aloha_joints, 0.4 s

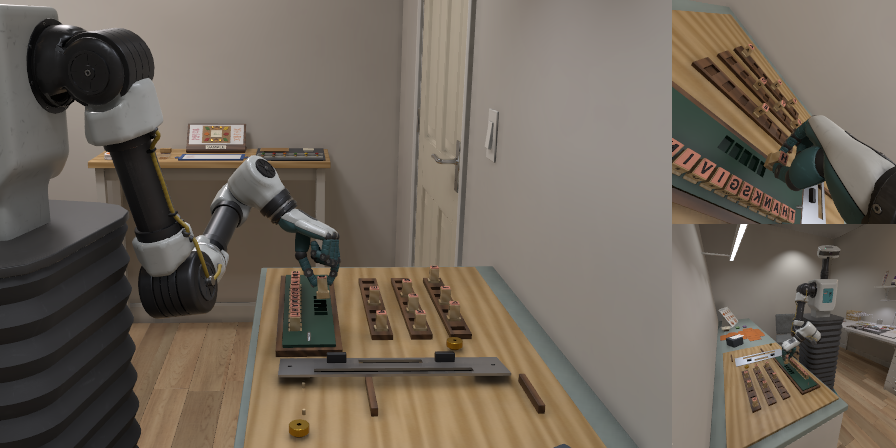R joints 4 11 104 -35 -107 62, 341 -410 92, -22 -15 -96, 21 -97 10, 5, tips 15 33 124, 16 61 125, 7 45 63, -10 42 56, -22 42 51. Torso joints 448. Base. Camera -928 -672 546, 95 18 -26, 18 -98 1
[0.066, 0.198, 1.813, -0.619, -1.865, 1.078, 0.05, 0.015, 0.033, 0.124, 0.016, 0.061, 0.125, 0.007, 0.045, 0.063, -0.010, 0.042, 0.056, -0.022, 0.042, 0.051, 0.448, 0.000, 0.000, 0.000]

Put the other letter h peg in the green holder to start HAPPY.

[0.061, 0.151, 1.736, -0.716, -1.807, 1.058, 0.00, 0.017, 0.045, 0.121, 0.017, 0.051, 0.122, 0.007, 0.045, 0.063, -0.011, 0.042, 0.057, -0.021, 0.042, 0.051, 0.448, 0.000, 0.000, 0.000]
